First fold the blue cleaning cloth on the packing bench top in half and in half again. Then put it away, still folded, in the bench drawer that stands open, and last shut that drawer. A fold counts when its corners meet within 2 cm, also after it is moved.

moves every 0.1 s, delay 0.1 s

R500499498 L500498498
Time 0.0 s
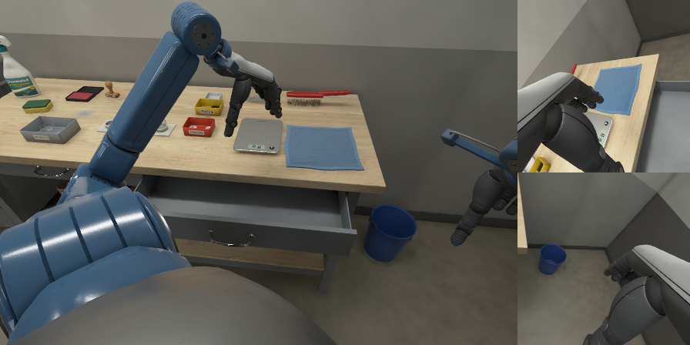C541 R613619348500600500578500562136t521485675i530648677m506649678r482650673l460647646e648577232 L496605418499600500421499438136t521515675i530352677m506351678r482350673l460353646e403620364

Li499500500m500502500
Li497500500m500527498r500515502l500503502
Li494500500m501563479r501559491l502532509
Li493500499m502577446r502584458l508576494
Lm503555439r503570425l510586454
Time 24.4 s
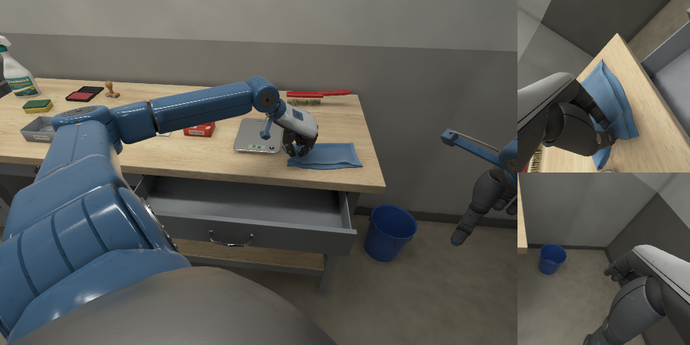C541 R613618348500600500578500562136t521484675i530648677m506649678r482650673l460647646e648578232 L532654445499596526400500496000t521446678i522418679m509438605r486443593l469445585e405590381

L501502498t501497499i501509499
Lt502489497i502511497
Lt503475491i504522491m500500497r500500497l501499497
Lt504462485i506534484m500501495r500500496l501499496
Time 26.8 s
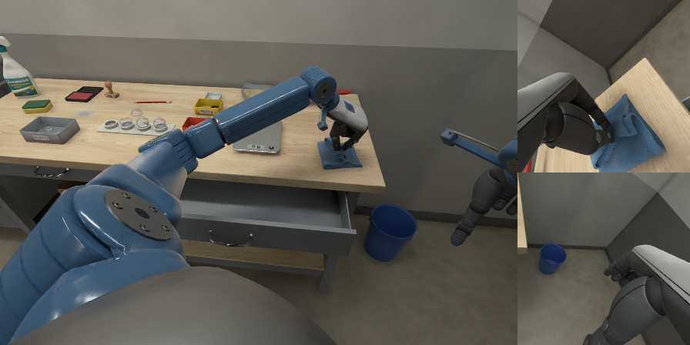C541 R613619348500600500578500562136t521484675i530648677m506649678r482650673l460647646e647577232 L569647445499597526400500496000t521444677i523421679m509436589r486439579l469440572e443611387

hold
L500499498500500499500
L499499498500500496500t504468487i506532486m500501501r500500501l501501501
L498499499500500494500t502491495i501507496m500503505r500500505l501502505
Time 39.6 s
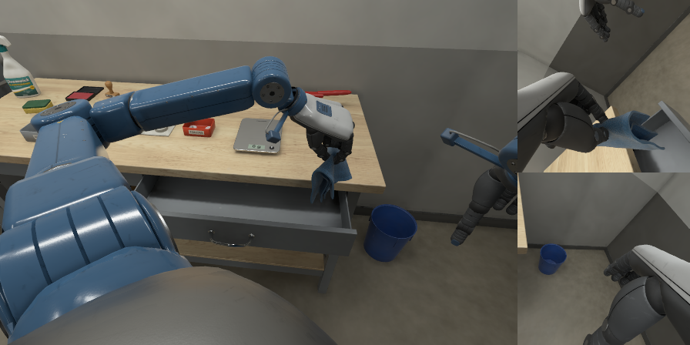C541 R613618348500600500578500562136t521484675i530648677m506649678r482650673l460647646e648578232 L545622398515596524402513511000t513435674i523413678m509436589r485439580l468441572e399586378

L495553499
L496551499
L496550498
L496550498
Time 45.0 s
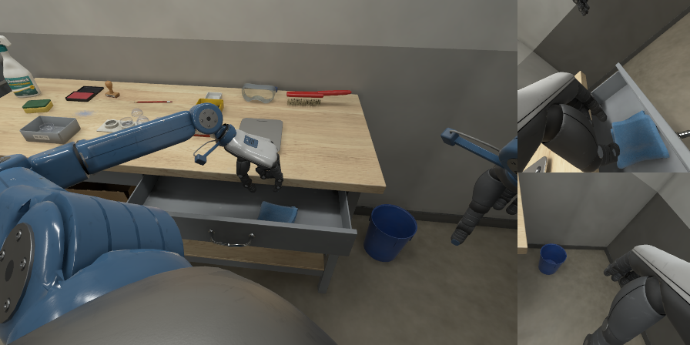C541 R613618348500600500578500562136t521484675i530648677m506649678r482650673l460647646e648578232 L503655405514599503402514511028t521468676i521398678m509439605r486443594l470444585e375600349

hold
L515496498500500504500
L530493497499500508500e523468543
L538490497499500510500e530456552
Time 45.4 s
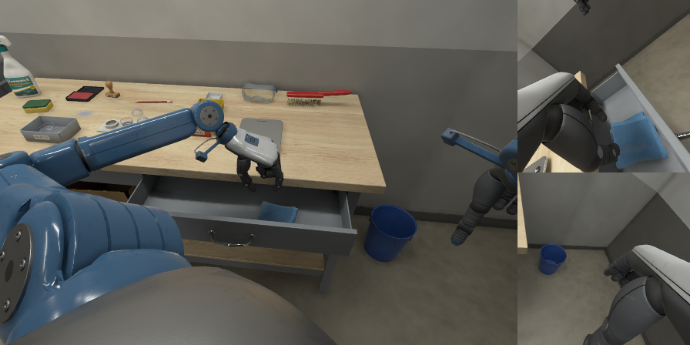C541 R614618348500600500578500562136t521484675i530648677m506649678r482650673l460647646e649578232 L505655405512599501401512511028t521468676i521398678m509439605r486443594l470444585e377598352

L532492497500500509500e530458545
R499499498 L526493497500500507500e526462536
L522493497500500506500e527463532
L521493497500499505500
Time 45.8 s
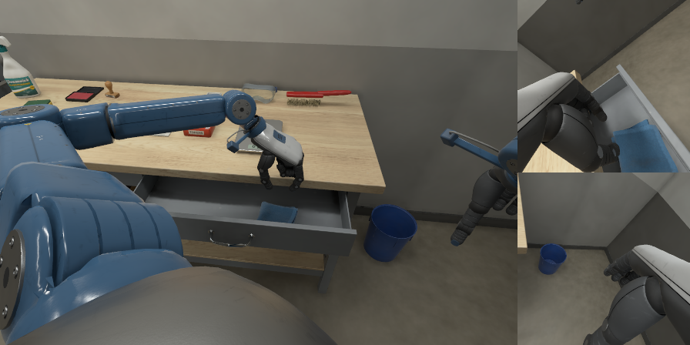C541 R613619348500600500578500562136t521484675i530648677m506649678r482650673l460647646e648578232 L518653403497600500401497511028t521468676i521398678m509439605r486443594l470444585e390578373

L521493498500499505500
R501499499 L519494498500500505500
L519494498500500505500e540429524
R500499499 L518495497500500504500e542438519
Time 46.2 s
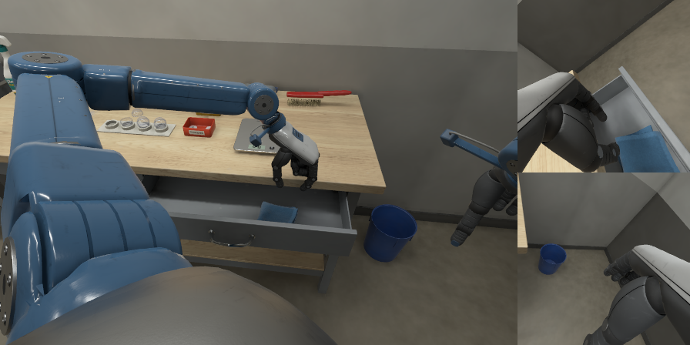C541 R613619348500600500578500562136t521484675i530648677m506649678r482650673l460647646e648578232 L526651403488599499401488511028t521468676i521398678m509439605r486443594l470444585e404552384

L518494498500500504500e544450516
L521494497500500505500e548458515
L527493497500499507500
L532493497500499508500
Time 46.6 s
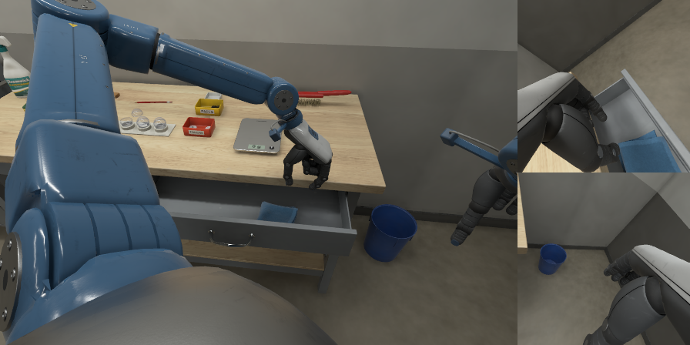C541 R613619348500600500578500562136t521484675i530648677m506649678r482650673l460647646e648578232 L532650403481598499402481511028t521468676i521398678m509439605r486443594l470444585e417537389

L537492496500500509500
L541492496499500511500
L539491495499500511500
L524494496
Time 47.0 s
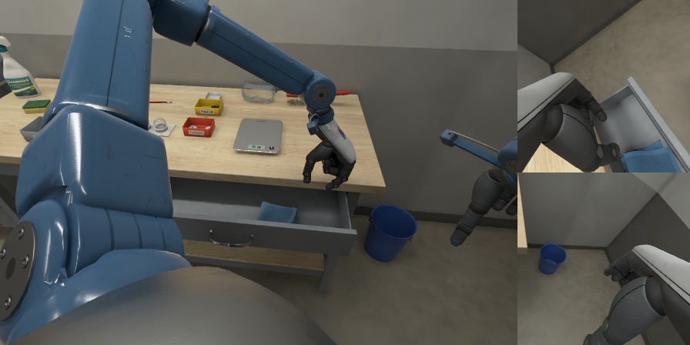C541 R613619348500600500578500562136t521484675i530648677m506649678r482650673l460647646e648578232 L545647402467594497406468511028t521468676i521398678m509439605r486443594l470444585e445523393

R499498498 L507497498501500501500
hold
hold
hold
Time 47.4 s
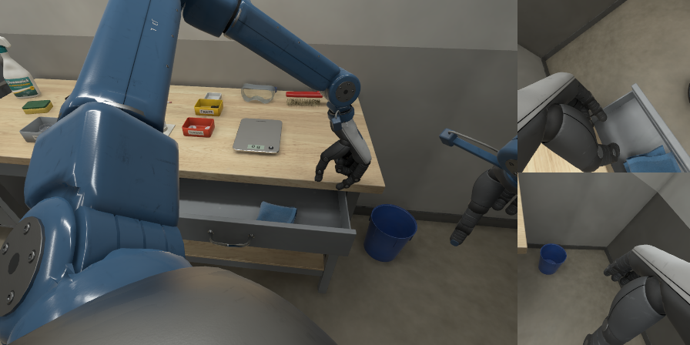C541 R612619348500600500578500562136t521484675i530648677m506649678r482650673l460647646e647578232 L551646402461592497408462511028t521468676i521398678m509439605r486443594l470444585e455520393

L478507497502498494500
L457515496503496489500
L446518494502496487500
R496497499 L453514494502497488500
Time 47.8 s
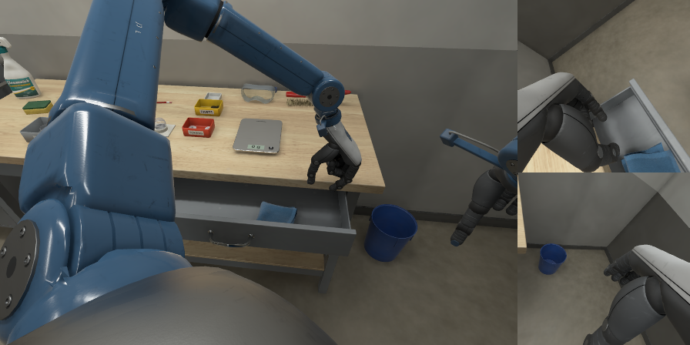C541 R613619348500600500578500562136t521484675i530648677m506649678r482650673l460647646e647578232 L540651401471596499404471507028t521468676i521398678m509439605r486443594l470444585e432526392

L462512494502497491500
R502500498 L474509495502498495500e463525491
L485505497501499498500e479514494
L489503498501499499500e487512496
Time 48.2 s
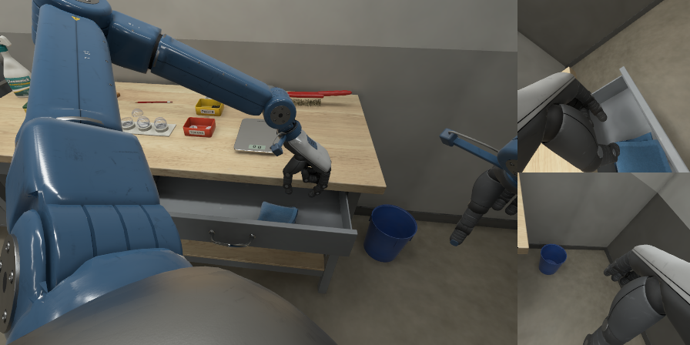C541 R613618348500600500578500562136t521484675i530648677m506649678r482650673l460647646e649578232 L530655399484599500401484503028t521468676i521398678m509439605r486443594l470444585e415537387

L488503498501499499500e484517495
L486503498500499498500e481517493
L486502498500499498500e487510494
L487502498501500498500e488503494
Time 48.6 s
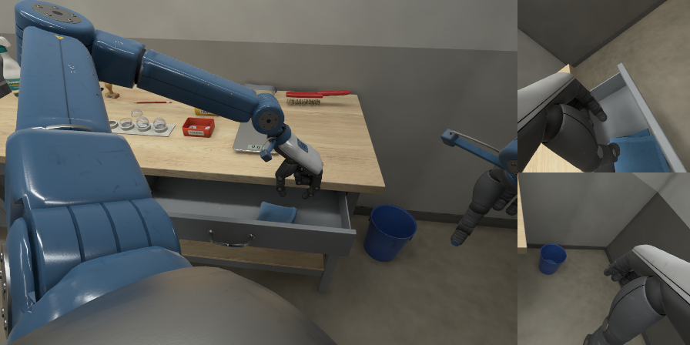C541 R613618348500600500578500562136t521484675i530648677m506649678r482650673l460647646e648578232 L525657399487599500401487501028t521468676i521398678m509439605r486443594l470444585e404546383

L488502497501500498500e495494496
L488503496501500498500e496489496
L485506496501499497500e499482496
L477515496501498494500e499477494
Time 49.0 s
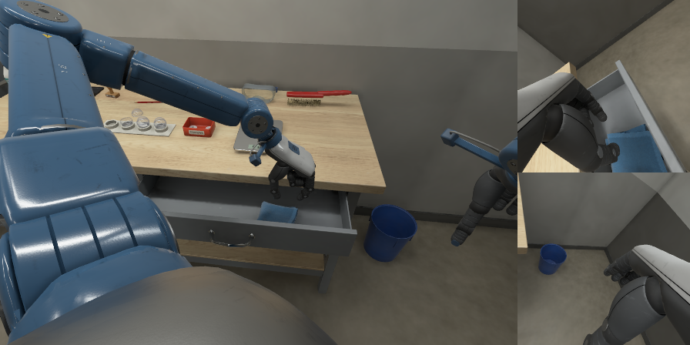C541 R613619348500600500578500562136t521484675i530648677m506649678r482650673l460647646e648578232 L521659399490600501400490501028t521468676i521398678m509439605r486443594l470444585e403541382

L470524496502498493500
L475532497502498494500
L486536498
L495538500500499499500
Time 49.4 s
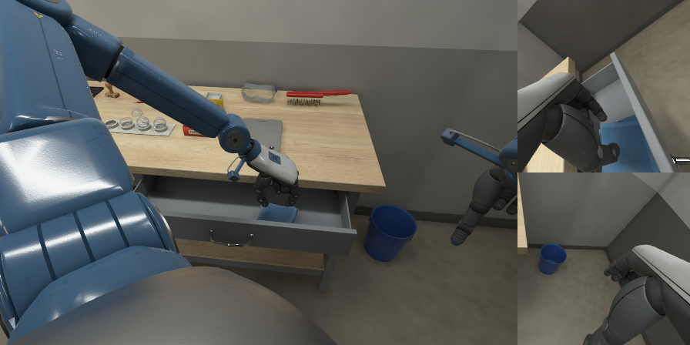C541 R613618348500600500578500562136t521484675i530648677m506649678r482650673l460647646e648578232 L512667398499600504400499498028t521468676i521398678m509439605r486443594l470444585e402533380

L498536500
L500530500
L500525499
L500520498
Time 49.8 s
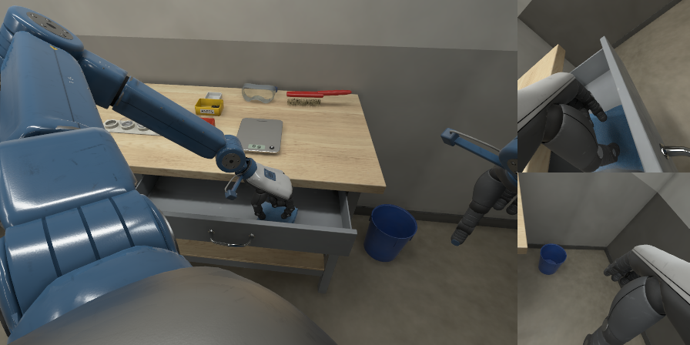C541 R613618348500600500578500562136t521484675i530648677m506649678r482650673l460647646e648578232 L510683398500600503400500497028t521468676i521398678m509439605r486443594l470444585e400548381

L499517498
L500509499
L500503499
hold
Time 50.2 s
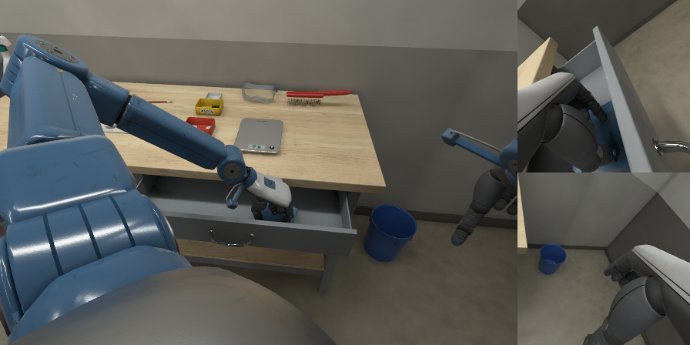C541 R613618348500600500578500562136t521484675i530648677m506649678r482650673l460647646e648578232 L511690398500600503400500497028t521468676i521399678m509439605r486443594l470444585e398558381

hold
L500501501506504501500
L501501504511507502500i500501499
L501501507515509501500
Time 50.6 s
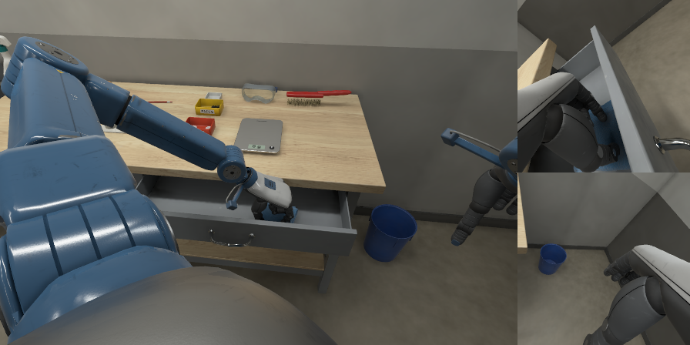C541 R613618348500600500578500562136t521484675i530648677m506649678r482650673l460647646e648578232 L511690399499600508400499501028t522468676i521399678m509439605r486443594l470444585e398558381

L500501509516510499500
L499502509516512498500
L499501508516512498500t500495500i501504500m500500498r500500498l500500498
L499499507514510499500t500489498i501510498m500501495r500500496l500500496
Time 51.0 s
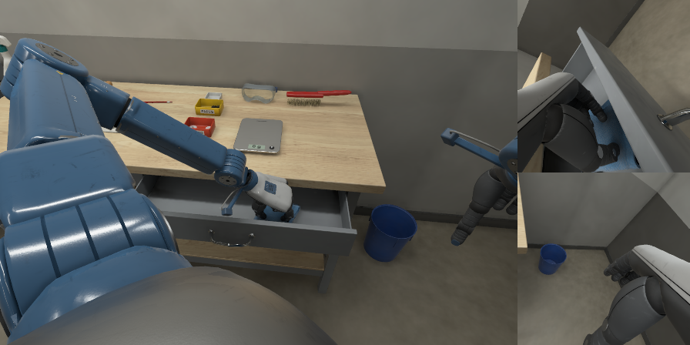C541 R613618348500600500578500562136t521484675i530648677m506649678r482650673l460647646e648578232 L511690405503596529401499516027t522468676i522400677m509438606r486443594l470444585e398559381

L500494505512508499500t501483497i502516497r500500496l501500496
L500485501507505499500t502473493i503525493m500500495r500500496l501499496
L500477497501502500500t503473492i504526492m500500495r500500496l501499496
L501477493495498501500t502477493i503521493r500499496
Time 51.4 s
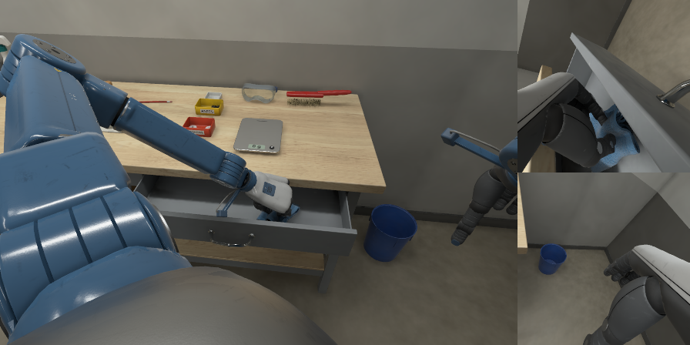C541 R613618348500600500578500562136t521484675i530648677m506649678r482650673l460647646e648578232 L512685407508591540403497525001t522450673i524417674m509439598r486443588l470443579e398554380

L504483490490496501500t502480493m500500496r500499496l500499497
L505488489488496501500t501484495i501515496m500500496r500499496l500499497e515482508
L505490491489497501500t501489497i500510498m500500496r500499496l500499497e518481509
L504491492490497501500t501494499i500506499m500499496r500499496l500499497e522478510
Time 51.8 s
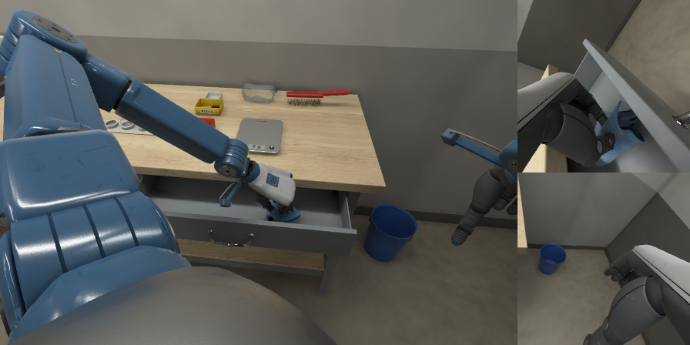C541 R613618348500600500578500562136t521484675i530648677m506649678r482650673l460647646e648578232 L514681404505596529402499521000t522450674i524418675m509439594r486442584l470442575e401548382

L502492491490497501500t501496500i500504500m500499497l500499497e536466514
L505492492491496501500t501497500i500502500m500498498r499498498l500499498e543462515
L506493494492495501500t501498500i500501500m500498499e514492506
L507494490490496501500t501498500m500499501r499498501l501500501e482530496
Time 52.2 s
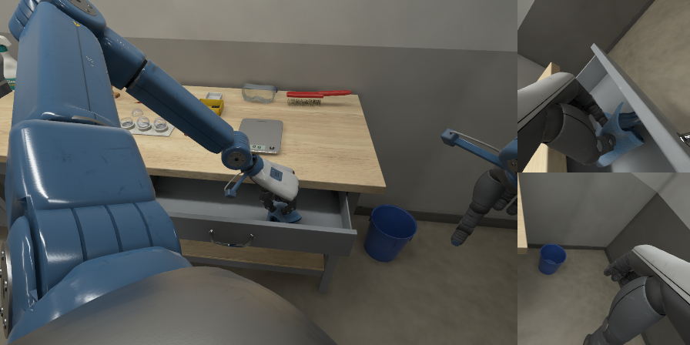C541 R613618348500600500578500562136t521484675i530648677m506649678r482650673l460647646e648578232 L515679401502599516401499516004t521452676i523416677m509437590r486441580l469441572e412536386

L506493487488496500500t501499500i500499500m500500504r500500503l501501503e467547491
L504492490491498500500m500501506r500501505l501502505e476536493
R499499499 Lt501500500i499500500m500501506r500502505l501502505e490522497
L500498497i499500500m500501506r500501505l501501504
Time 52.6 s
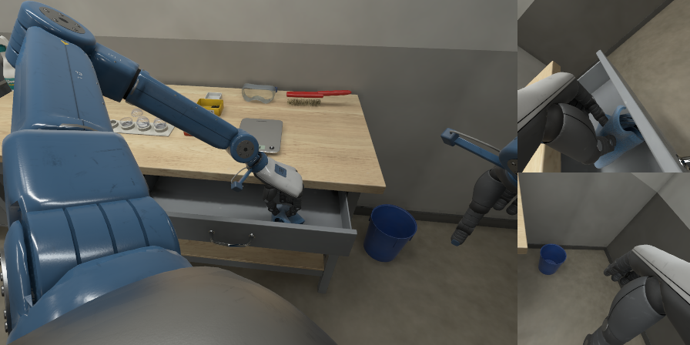C541 R613618348500600500578500562136t521484675i530648677m506649678r482650673l460647646e648578232 L518677397500600504401500512006t521453676i523414677m509438595r486441584l469442576e406545384

Lm500500505r500501504l501501503
Lr500501503l501501503
Li500501500m499500503r500501502
Lr500500502l500500502
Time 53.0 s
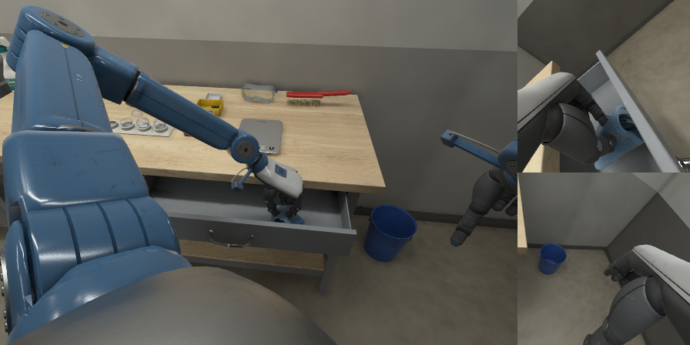C541 R613619348500600500578500562136t521484675i530648677m506649678r482650673l460647646e648578232 L517677397500600503401500512007t522454676i522413678m509438600r486443590l470444581e404546384

Lt499500500m500500502
L499497499i500501500m500500502
Lr500500501l501500501
hold
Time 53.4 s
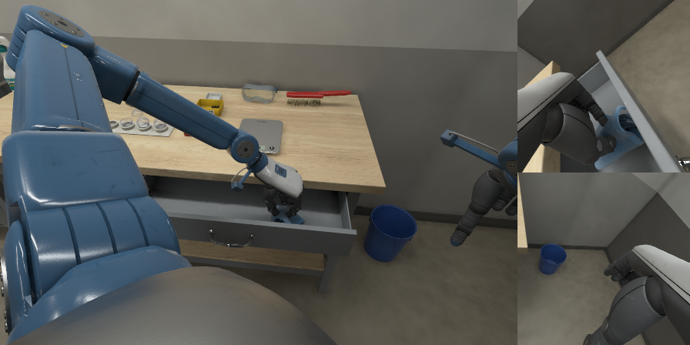C541 R613619348500600500578500562136t521484675i530648677m506649678r482650673l460647646e648578232 L518677397500600503401500512007t521454676i522412678m509438603r486442591l469444582e404546384

L498499498t501500500
hold
L498499500502500500500
L495502504508502499500
L493504506513504497500e510484503
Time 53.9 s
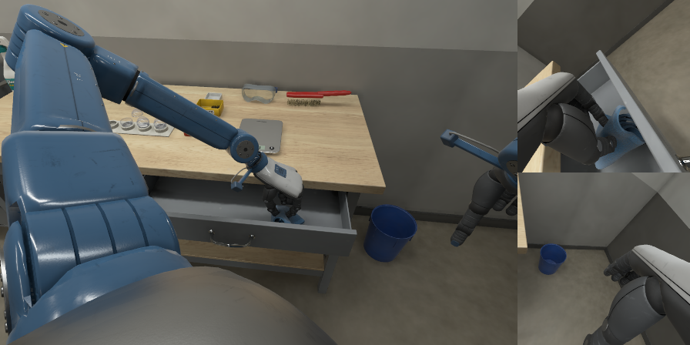C541 R613619348500600500578500562136t521484675i530648677m506649678r482650673l460647646e648578232 L517677398501600505401500512008t521455677i522412678m509439603r486442592l470444583e406543384

L493505505513505497500e499499499
L494503503510504498500e487515495
L494502504509503498500e480523492
L495502504509503498500e481524492
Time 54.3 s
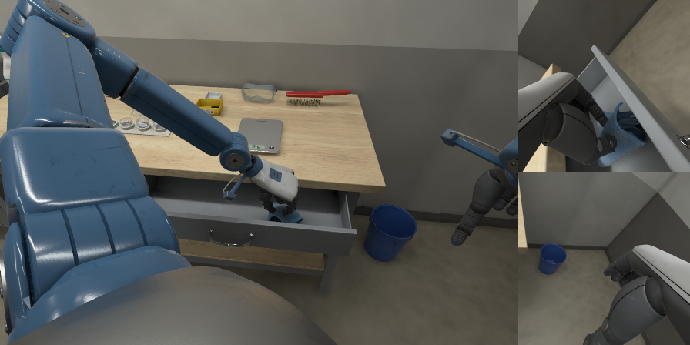C541 R613619348500600500578500562136t521484675i530648677m506649678r482650673l460647646e648578232 L515679401505598520402501517008t522455677i522412678m509439603r486442592l470444583e405542384

L495505503510503499500e484524493
L496505503510503499500m500500501
R500499498 L495506503510503498500
L495506504509503498500
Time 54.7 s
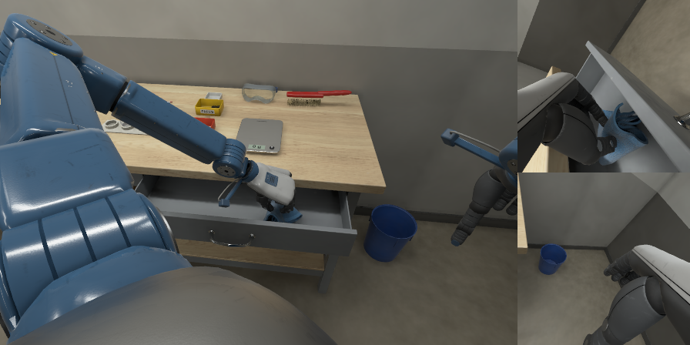C541 R613619348500600500578500562136t521484675i530648677m506649678r482650673l460647646e648578232 L514681405509594533403501522007t522455677i522413678m509439603r486442592l470444583e397551380

L495510503507502499500
L495512502505501500500
R500499499 L495513500
L496512499
